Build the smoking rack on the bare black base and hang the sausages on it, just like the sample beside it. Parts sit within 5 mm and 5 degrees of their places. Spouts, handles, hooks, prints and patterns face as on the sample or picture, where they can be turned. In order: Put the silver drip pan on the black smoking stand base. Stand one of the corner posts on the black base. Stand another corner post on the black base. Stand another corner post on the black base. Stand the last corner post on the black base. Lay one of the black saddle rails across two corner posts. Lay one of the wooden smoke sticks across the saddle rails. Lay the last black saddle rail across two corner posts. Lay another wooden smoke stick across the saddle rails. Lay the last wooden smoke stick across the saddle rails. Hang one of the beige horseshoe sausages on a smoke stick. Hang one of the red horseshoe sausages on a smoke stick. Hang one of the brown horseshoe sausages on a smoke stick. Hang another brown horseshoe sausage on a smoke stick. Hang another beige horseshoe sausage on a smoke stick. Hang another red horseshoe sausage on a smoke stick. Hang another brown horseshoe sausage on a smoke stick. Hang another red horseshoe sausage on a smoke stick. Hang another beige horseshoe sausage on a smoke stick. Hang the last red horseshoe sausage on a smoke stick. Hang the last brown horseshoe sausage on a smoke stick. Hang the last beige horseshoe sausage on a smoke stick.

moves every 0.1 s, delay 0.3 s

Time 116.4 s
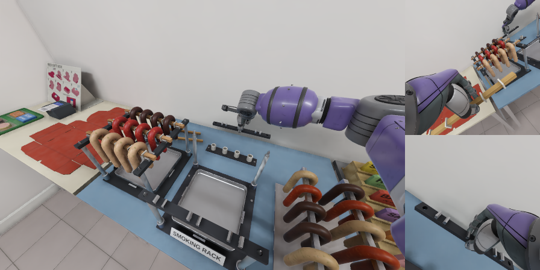C540 R546597381502600506537494593014t515531625i524560625m507560625r490541559e592537306 L368548290502600505461505408008t515467624i524443625m506444625r489457556e381524202

R479469458500501500500
R478471458
R477473457499501500500e492488506
R478475457e488487508
R477477455e484486510
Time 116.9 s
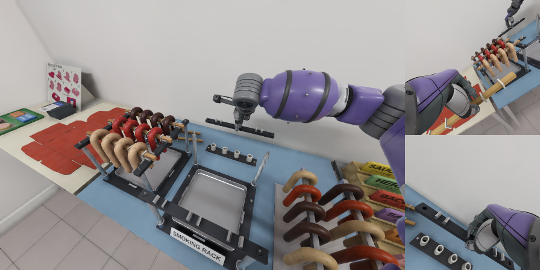C540 R536579361502600506538494592014t515531625i524560626m507560625r490542556e595532305 L368548290502600505461505408008t515467624i524443625m506445625r489457556e381524202

R478482457e483481510
R484492468e483483508
R490502480499501500500e489487505
R495505491e493495503
Re497498501
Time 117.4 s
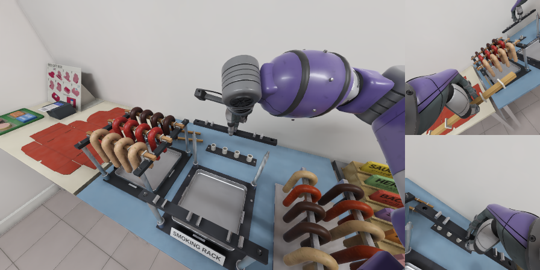C540 R524567338502600506539494592014t515531625i524560626m507560625r490542556e589525309 L368548290502600505461505408008t515467624i524443625m506445625r489457556e381524202

hold
hold
R500500499
R500501500499500499500e500495500
R500502500e497493501
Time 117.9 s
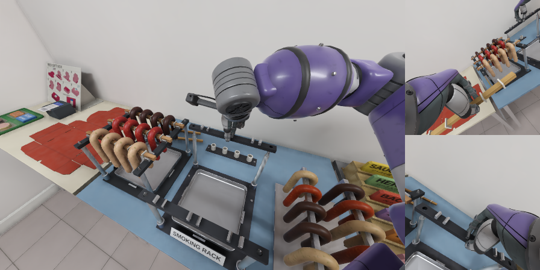C540 R522567332502600505540495592014t515531625i524560626m507560625r490542556e586521310 L368548290502600505461505408008t515467624i524443625m506445625r489457556e381524202

R499502500499501499500e497495502
R499503500e498497502
R499502501499500500500e499496501
R500504500e500494499 Le501499500
R501505500e499495499
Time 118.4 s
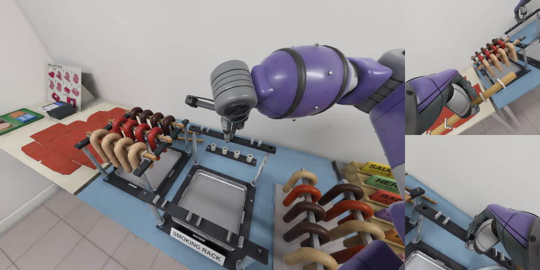C540 R522569332503600504540495592014t515531625i524560626m507560625r490542556e585520310 L368548290502600505461505408008t515467624i524443625m506445625r489457556e381524202

R500504500e500496499
R500504500e498499500
R500504499e500500500
R500503500 Lt499492498
R500504500
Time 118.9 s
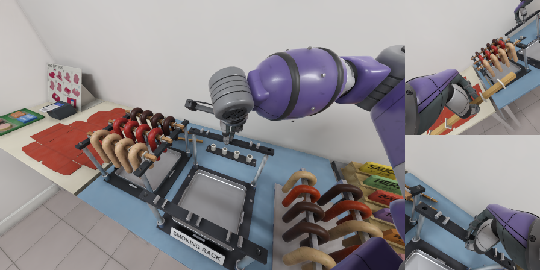C540 R521571333503600503540496592014t515531625i524560626m507560625r490542556e585518310 L368549290502600505461505408008t515467624i524443625m506445625r489457556e381524202

R500504500
R500504500
hold
hold
hold
